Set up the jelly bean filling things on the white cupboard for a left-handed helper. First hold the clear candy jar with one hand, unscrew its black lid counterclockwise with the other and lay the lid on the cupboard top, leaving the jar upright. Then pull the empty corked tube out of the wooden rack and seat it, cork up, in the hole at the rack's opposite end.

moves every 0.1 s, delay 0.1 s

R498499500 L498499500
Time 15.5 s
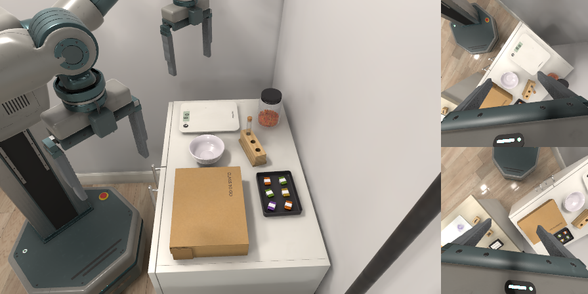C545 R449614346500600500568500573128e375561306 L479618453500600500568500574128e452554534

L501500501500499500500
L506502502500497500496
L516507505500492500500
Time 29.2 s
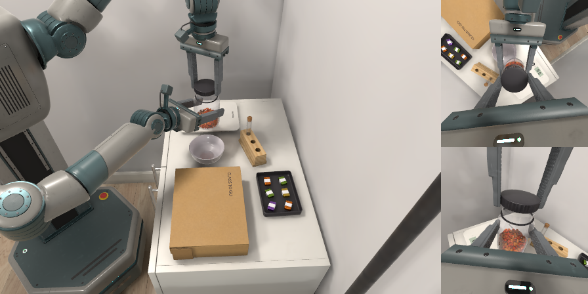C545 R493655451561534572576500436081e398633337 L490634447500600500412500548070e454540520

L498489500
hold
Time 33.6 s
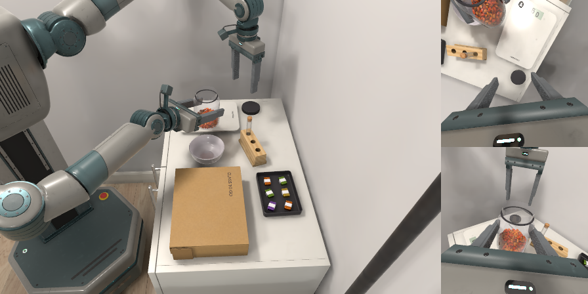C545 R493655451561534572576500436081e397632337 L518651478501600500444500583092e457564535

L465458465
L464461464499503501500
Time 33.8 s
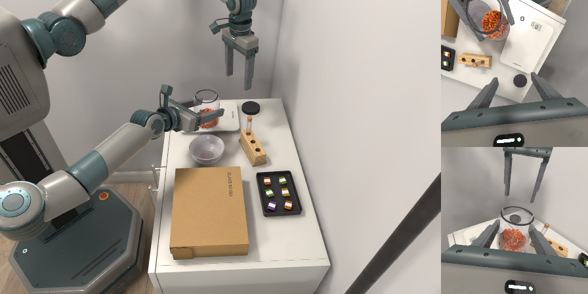C545 R493655451561534572576500436081e397632337 L513644472501600501445500583092e456559533

L463465464499503501500
L461472462
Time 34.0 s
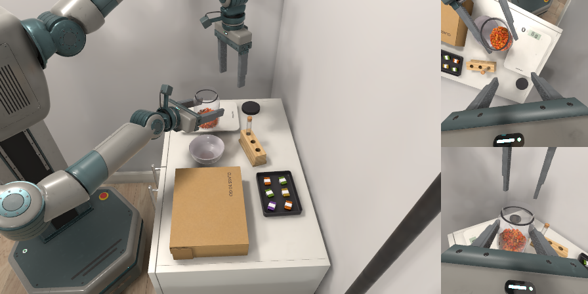C545 R493655451561534572576500436081e397632337 L508639467501600500446500584092e455557533

L461480461500502500500
L463493462500502500500
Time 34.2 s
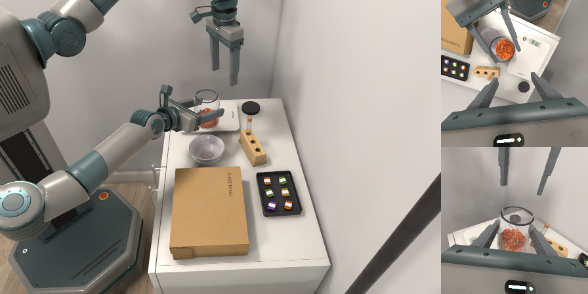C545 R493655451561534572576500436081e397632337 L500633459501600500447500585092e454550529

L467504467499502501496
L476514476
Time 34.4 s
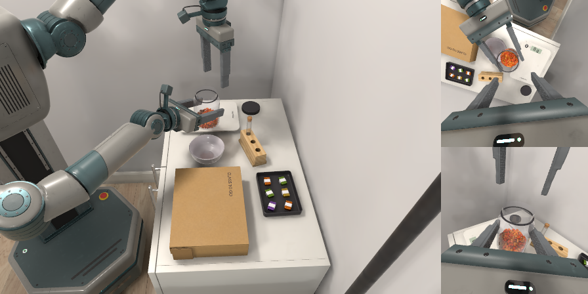C545 R493655451561534572576500436081e397632337 L494632452501600501448500586091e455546525

L485519485499501501500
L492521492
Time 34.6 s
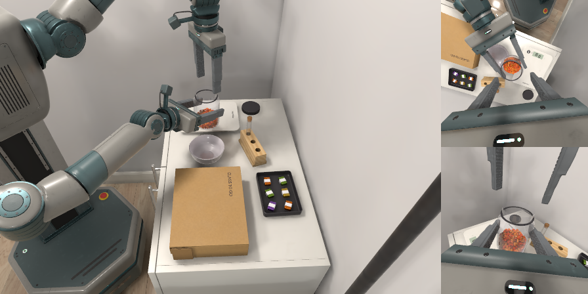C545 R493655451561534572576500436081e398632337 L490634448500600501449500586088e457546523

L496519496
L498514499499500500500
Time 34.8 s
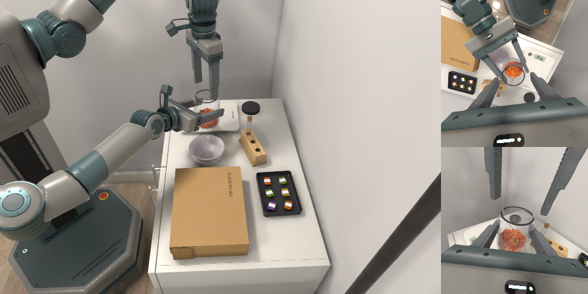C545 R493655451561535572576500436081e398632338 L489637447500600501450499586088e458546522

L498509500
hold
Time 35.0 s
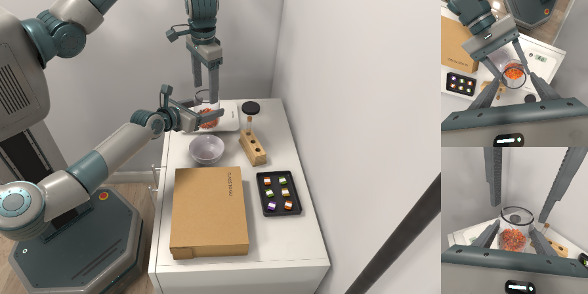C545 R493655451561534572576500436081e398632337 L489641447500600500449500586088e459548522

L498501500
hold
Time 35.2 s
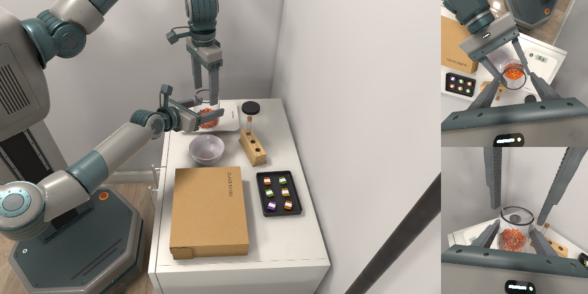C545 R493655451561534572576500436081e398632337 L489642447500600500450500586088e459548522

L499499500500500500460
L499499500500500500460
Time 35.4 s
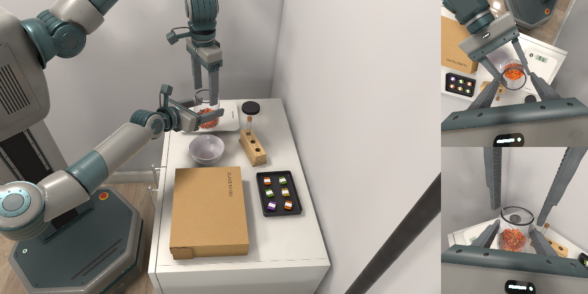C545 R493655451561534572576500436081e397632337 L489642447500600500450500586088e459548522

L498499500500500500460
L498500500500500500490
